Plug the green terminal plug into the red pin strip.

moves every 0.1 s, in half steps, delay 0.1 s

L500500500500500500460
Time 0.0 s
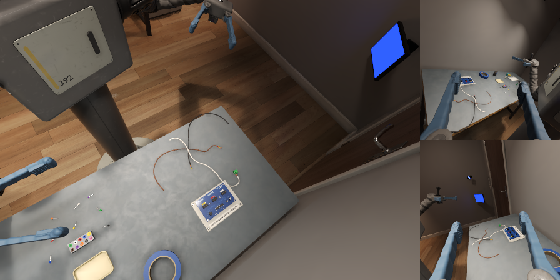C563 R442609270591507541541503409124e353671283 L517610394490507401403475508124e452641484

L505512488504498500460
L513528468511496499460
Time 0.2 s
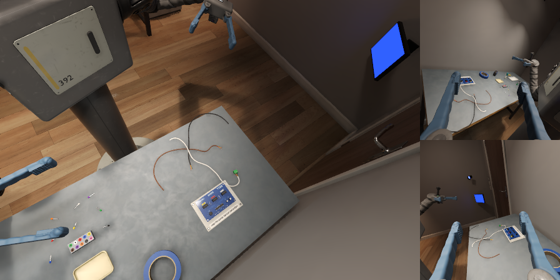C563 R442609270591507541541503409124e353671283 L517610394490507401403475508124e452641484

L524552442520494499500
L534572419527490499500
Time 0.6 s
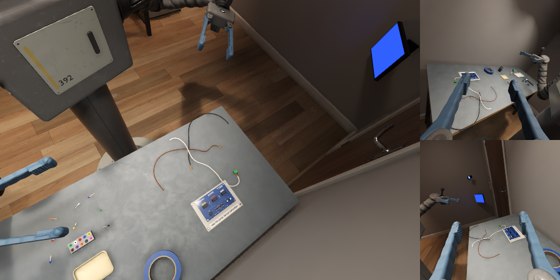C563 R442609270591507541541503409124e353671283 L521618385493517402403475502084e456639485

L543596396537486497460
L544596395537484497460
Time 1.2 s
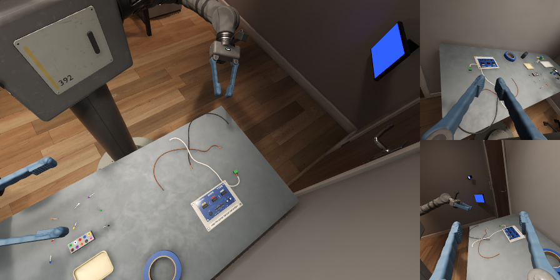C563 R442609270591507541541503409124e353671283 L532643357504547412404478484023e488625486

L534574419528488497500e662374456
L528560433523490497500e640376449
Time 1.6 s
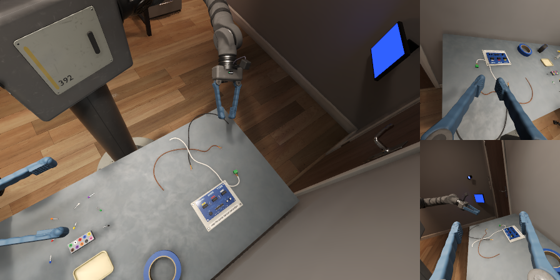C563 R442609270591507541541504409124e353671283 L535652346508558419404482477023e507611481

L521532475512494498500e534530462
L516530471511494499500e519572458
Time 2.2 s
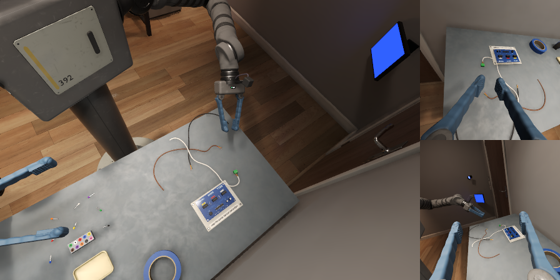C563 R442609270591507541541503409124e353671283 L540661339513566426406485471023e516619471

L539586403533488498500
L538588401535488497500
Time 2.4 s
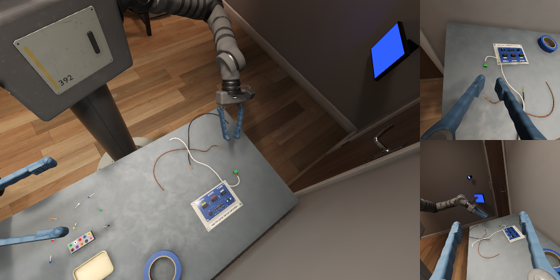C563 R442609270591507541541503409124e353671283 L543667332515571432406488467023e518629462

L534584410537488497500
L531574425534488496500
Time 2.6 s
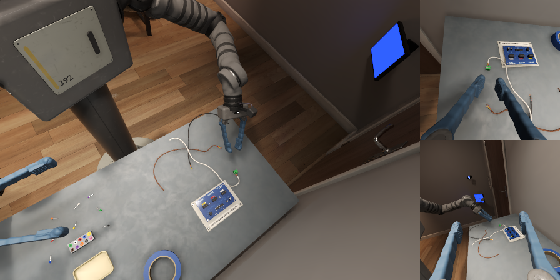C563 R442609270591507541541503409124e353671283 L546674324517577439407491463023e522637449

L523560445530488498500
L517546464523490497500e526500421
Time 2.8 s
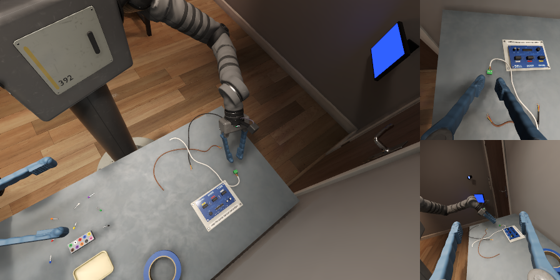C563 R442609270591507541541504409124e353671283 L548680318519583447409496460023e526640437

L510528481
L507514492
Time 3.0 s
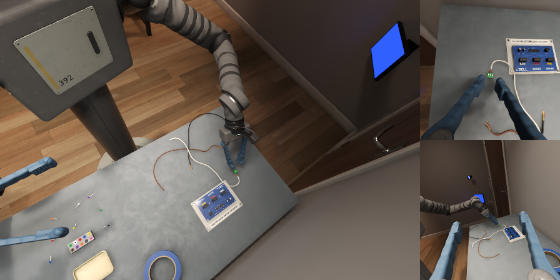C563 R442609270591507541541504409124e353671283 L550684315521586454410499457023e529640428

hold
hold
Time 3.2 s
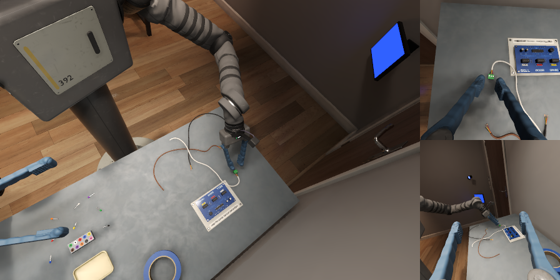C563 R442609270591507541541503409124e353671283 L550685315522586455410500457023e529640427

hold
L503504492
L504510482501500502500
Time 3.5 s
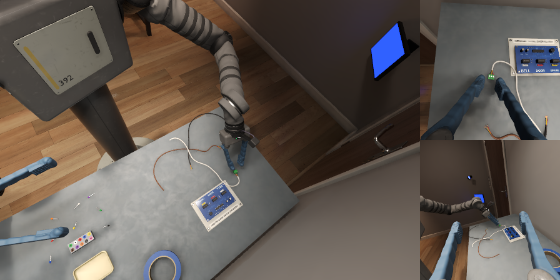C563 R442609270591507541541503409124e353671283 L550685315522586455410500456023e529640427

L507516474e507498474
L509520470e512492471
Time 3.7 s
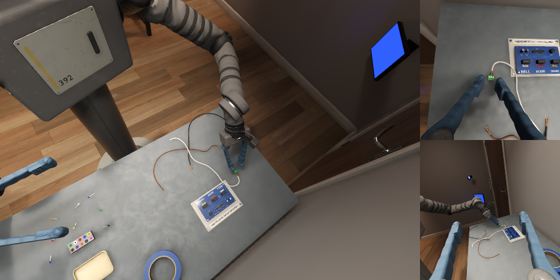C563 R442609270591507541541503409124e353671283 L550685314522586455410500456023e529641426

L509522475e508492477
L507524483
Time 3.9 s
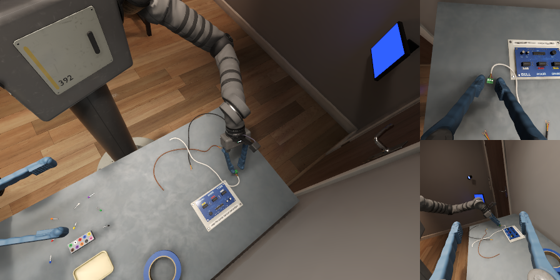C563 R442609270591507541541503409124e353671283 L551687311521587455410500457023e530640422

L503520489
L502518495
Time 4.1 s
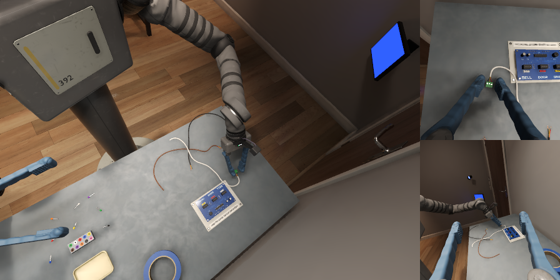C563 R442609270591507541541503409124e353671283 L552689310521587455410500456023e530640422

hold
hold
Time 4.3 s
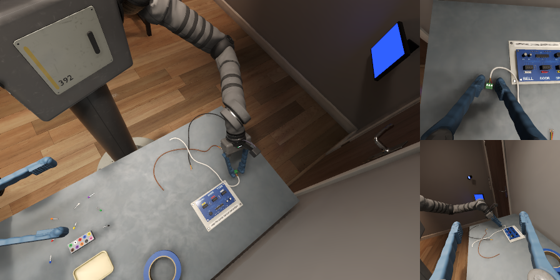C563 R442609270591507541541503409124e353671283 L552690309521587455410500456023e530641421

hold
hold
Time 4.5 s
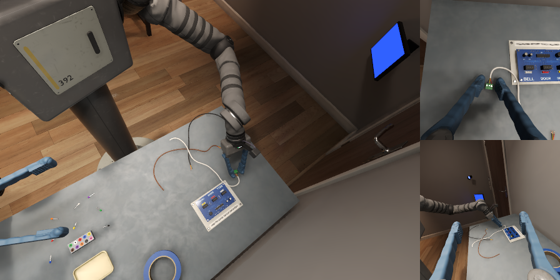C563 R442609270591507541541503409124e353671283 L552691309521587455410500456023e530641421

L500500500500500500477
hold
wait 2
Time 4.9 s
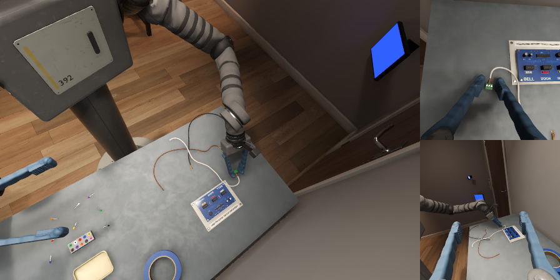C563 R442609270591507541541503409124e353671283 L552691309521587455410500456023e530641421

hold
hold
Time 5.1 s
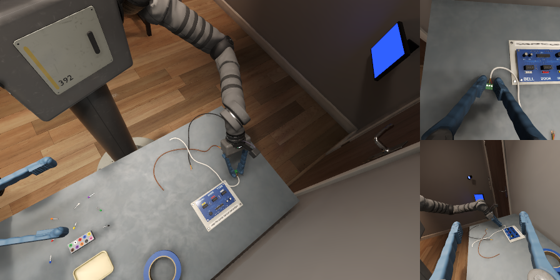C563 R442609270591507541541503409124e353671283 L552691309521587455410500456014e530641421

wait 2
L502496499500510500500
L503490501500520500500
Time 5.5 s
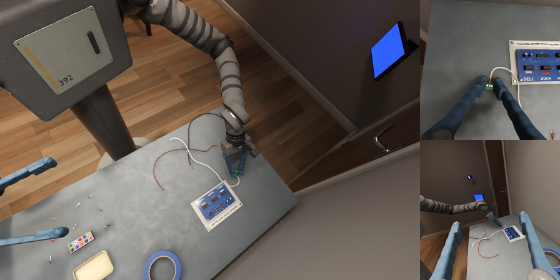C563 R442609270591507541541503409124e353671283 L552691309521587455410500456014e530641421

L504488503500534500500
L505488504500542500500
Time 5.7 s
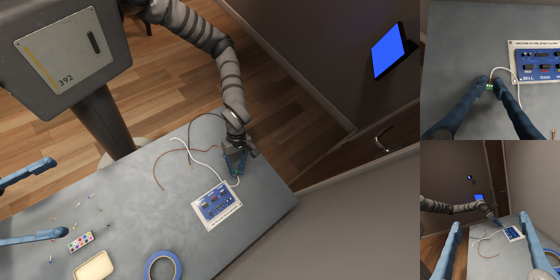C563 R442609270591507541541503409124e353671283 L552690309520587454408500460014e530640422

L505490504500548500500
L502492504500550500500
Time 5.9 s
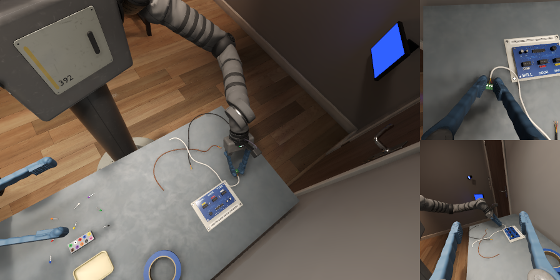C563 R442609270591507541541503409124e353671283 L552689309515587453405500470014e531638423

L502494504500552500500
L502496504498552501500
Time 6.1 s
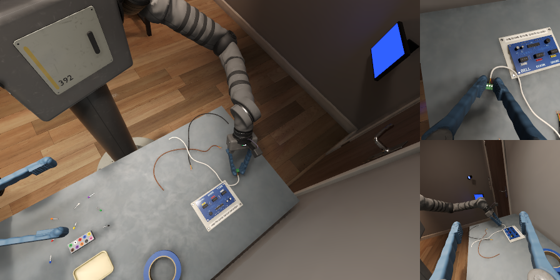C563 R442609270591507541541503409124e353671283 L553689310508587451401500483014e532636423

L505494504498552501500
L503496505498552501500
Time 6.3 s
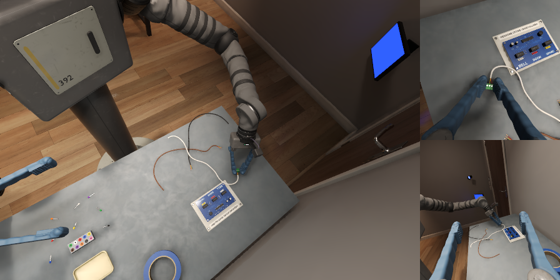C563 R442609270591507541541503409124e353671283 L553688310501587451400500498014e534634424

L505496504500552500500
L503500505500552500500
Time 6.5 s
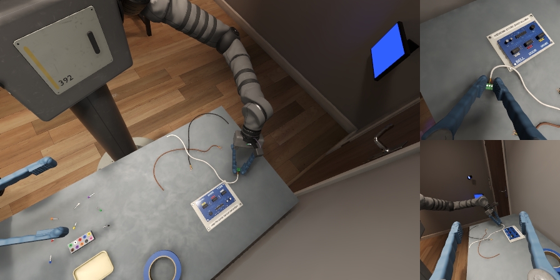C563 R442609270591507541541503409124e353671283 L553688310492587451401500515014e535632422

L503498505500550500500
L504500507501550502500
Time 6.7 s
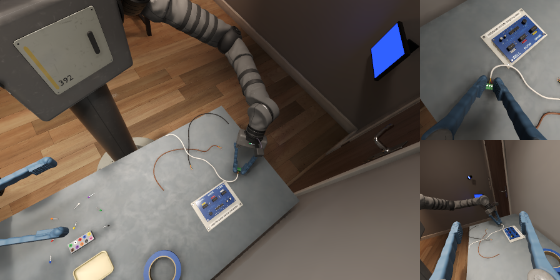C563 R442609270591507541541503409124e353671283 L553688311487587452403500526014e536631421

L504498507501552502500
L505500506500552500500
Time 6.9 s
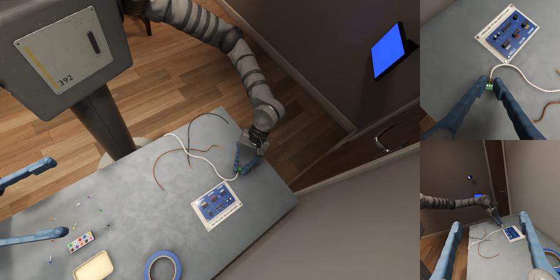C563 R442609270591507541541503409124e353671283 L553688311481587454408500539014e537629419

L504500507500552500500
L504500507500552500500
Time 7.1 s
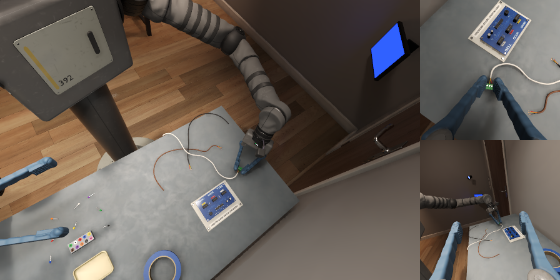C563 R442609270591507541541503409124e353671283 L554688312472587458416500555014e539626414

L505498506500552500500
L505498506500552500500
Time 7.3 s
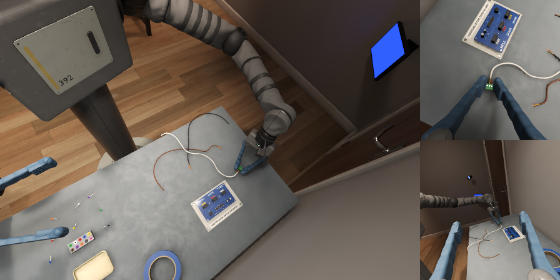C563 R442609270591507541541503409124e353671283 L554688312468587462423500563014e539625413

L505500509502552499500
L505500509502552499500
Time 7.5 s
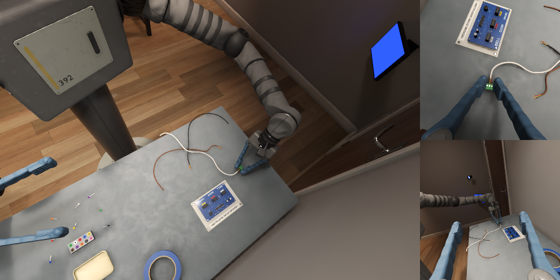C563 R442609270591507541541503409124e353671283 L555688313462586468435500576014e541622406

L505502509500550500500
L506504508500550500500
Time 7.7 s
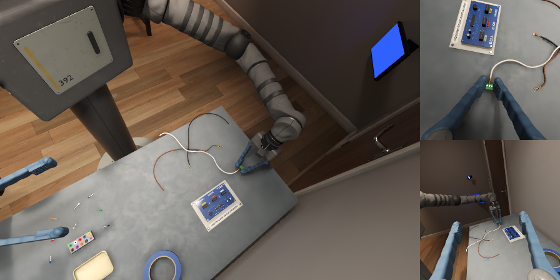C563 R442609270591507541541503409124e353671283 L555688314458587474447500584014e541620401

L506508508500552500500
L507510510502552499500
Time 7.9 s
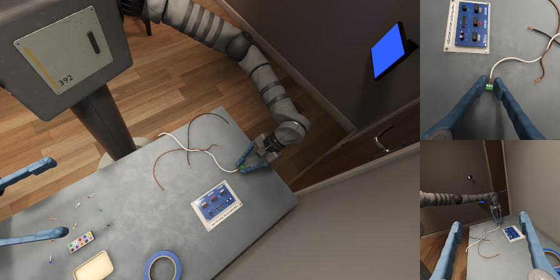C563 R442609270591507541541503409124e353671283 L555688314455586478455500589014e541619399

L507510510502552499500
L507510510502550499500
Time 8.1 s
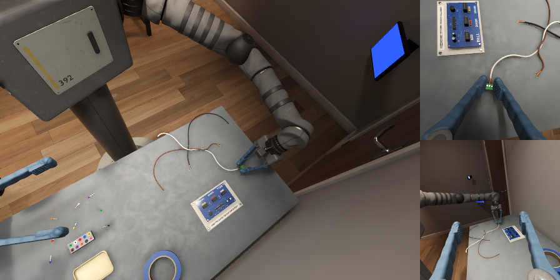C563 R442609270591507541541503409124e353671283 L556689315452586484469500595014e541617393

L506508508500546500500
L505506506500538500500
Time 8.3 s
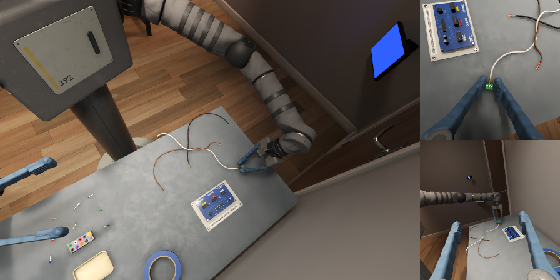C563 R442609270591507541541503409124e353671283 L556690316451587491482500598014e540615387

L505504504500526500500
hold
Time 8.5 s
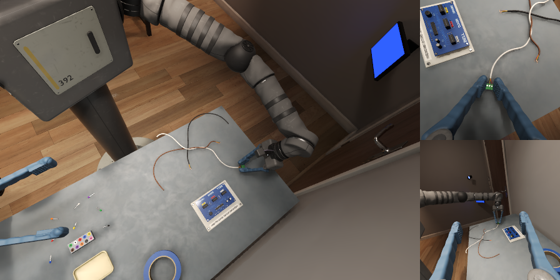C563 R442609270591507541541503409124e353671283 L557691316450586497494500600014e539614381

hold
L500500500
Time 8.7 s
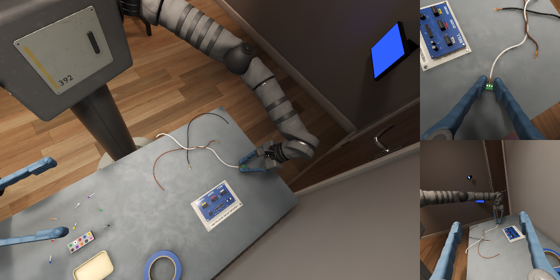C563 R442609270591507541541503409124e353671283 L557691316450586500499500600014e538613379

hold
hold
L500500500500500500516
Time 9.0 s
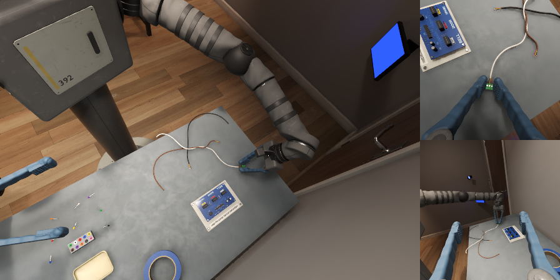C563 R442609270591507541541503409124e353671283 L557691316450587500500499600014e538613378

hold
hold
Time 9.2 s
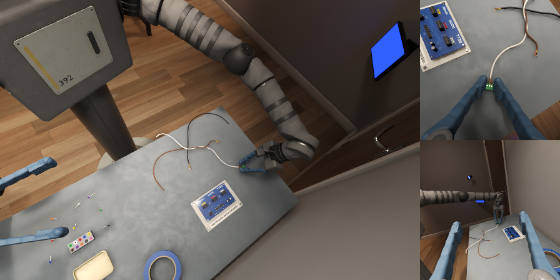C563 R442609270591507541541503409124e353671283 L557691316450587500500499600015e538613378

hold
hold
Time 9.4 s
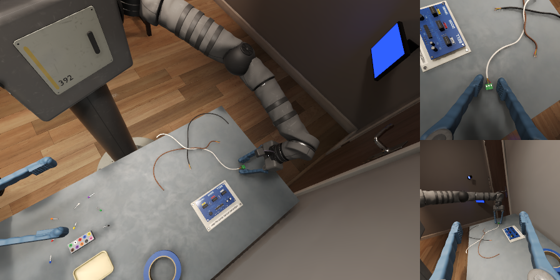C563 R442609270591507541541503409124e353671283 L557691316450587500500499600030e538613378

hold
hold
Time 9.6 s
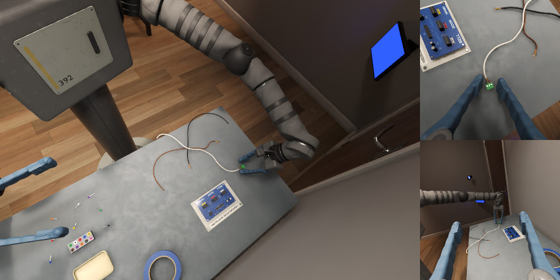C563 R442609270591507541541503409124e353671283 L557691316450587500500499600030e538613378

hold
hold
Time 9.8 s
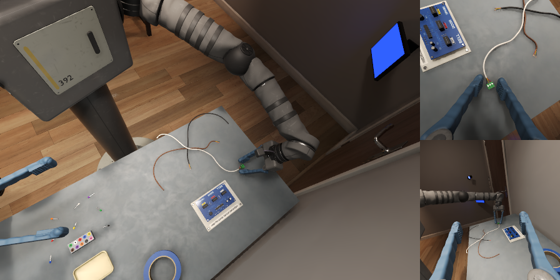C563 R442609270591507541541503409124e353671283 L557691316450587500500499600030e538613378

hold
hold
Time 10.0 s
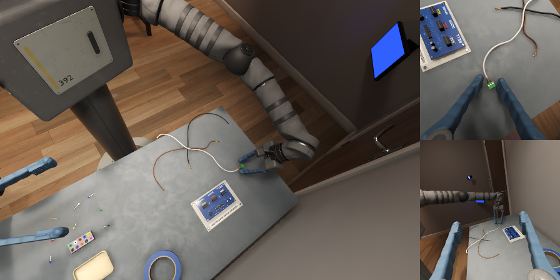C563 R442609270591507541541503409124e353671283 L557691316450587500500499600030e538613378

hold
hold
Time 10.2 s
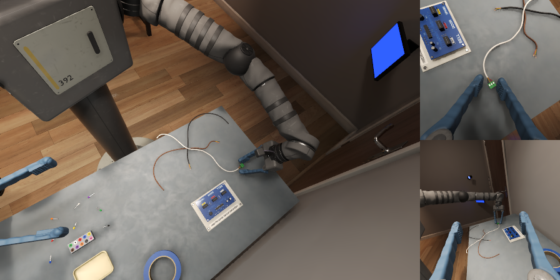C563 R442609270591507541541503409124e353671283 L557691316450587500500499600030e538613378

R503502501500500500460 L500498500
R521514509497498504460 L500486500
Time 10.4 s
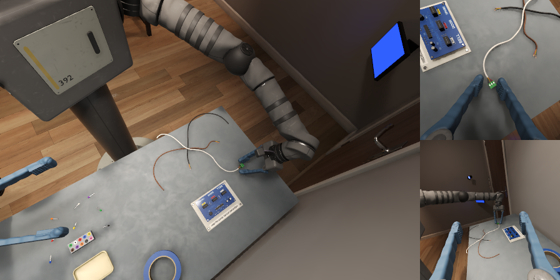C563 R442609270591507541541503409124e353671283 L557691316450587500500499600030e538613378

R543528518495498507460 L498470501
R572546530491496514500 L497454506500496500500
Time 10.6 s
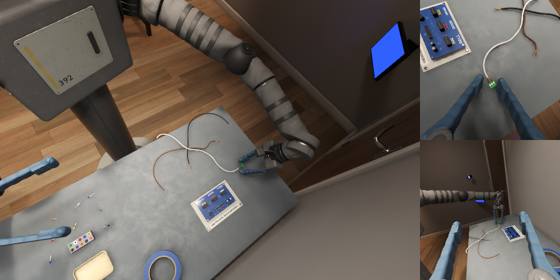C563 R444610271591508542542503409124e353671283 L557690316450587500500499600030e538613379

R595558538489494517460 L492446515498490501500
R606568543485494519460e533496464 L486444534496478502500e526496606
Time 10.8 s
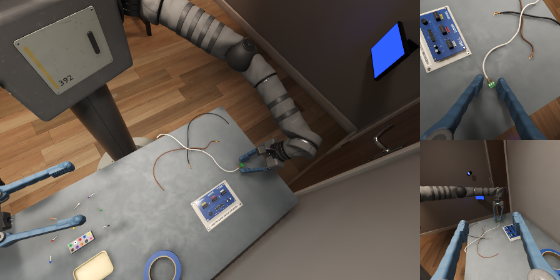C563 R450613273590512543543503410086e354671282 L557686317450587500499499600030e540611380

R613572547485494519460e545496461 L479448554496466505500
R615572546486494521460e556496459 L472454571496456505500
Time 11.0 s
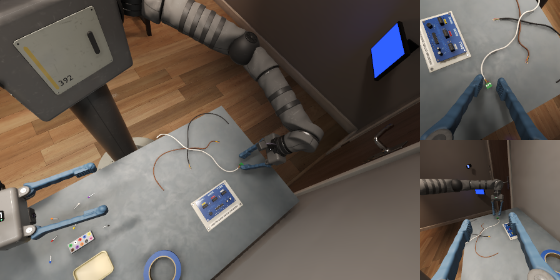C563 R458619276588518544545502411073e356671279 L556682319450586496493500600030e542610387

R615574548484494522466e564494455 L468456580494450505500
R615574546484494522500e573492455 L465456584495448507500
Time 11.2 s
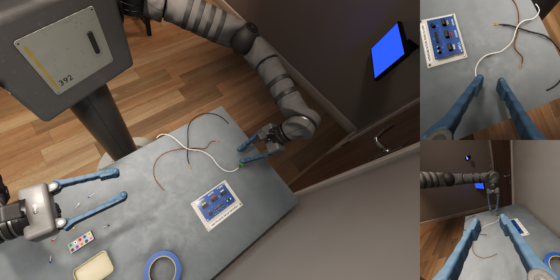C563 R468624280586524545546501411036e360671276 L554678325450586489481501598030e544612400

R615574548484494522500e581490460 L464456587495448507500
R615574546484494522500e590490464 L466456586495448507500
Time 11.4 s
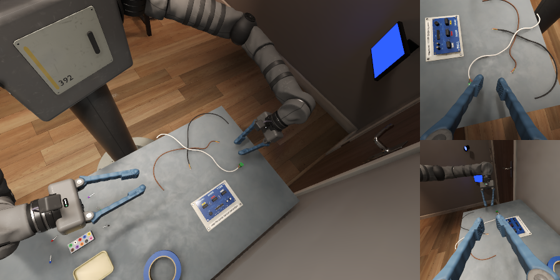C563 R479632285583533546549500413027e369670271 L550674333452585479464503593030e543614421

R615574546484494522500 L466458586495448507500
R615574546483494520500 L466458586495446507500
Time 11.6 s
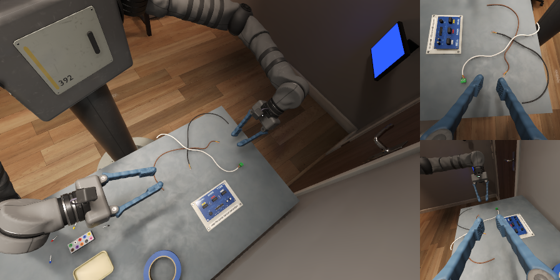C563 R486636287580538546550500413027e372669270 L548671338454584473454503589030e541614427

R617574547483494520500 L466458586495446507500
R617574547485494519500e611486491 L466458586495448507500
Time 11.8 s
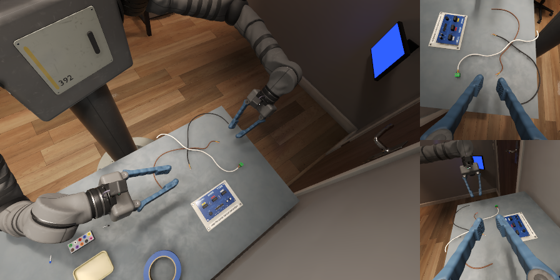C563 R497643292576545546552499415027e384668266 L545667347458583463438504578030e536612446

R617574547486494521500e613484499 L466458586495448507500
R615574548486494521500e612474493 L466458586495448507500
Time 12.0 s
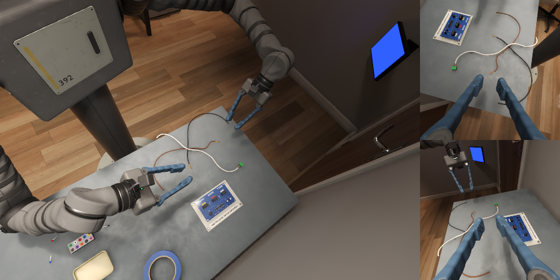C563 R504648295574550546553499415027e389667266 L543665352461582458430504571030e533610452

R615574548484494522500e611460483 L466458586495448507500
R615574546483494520500e609448475 L466458586495448507500
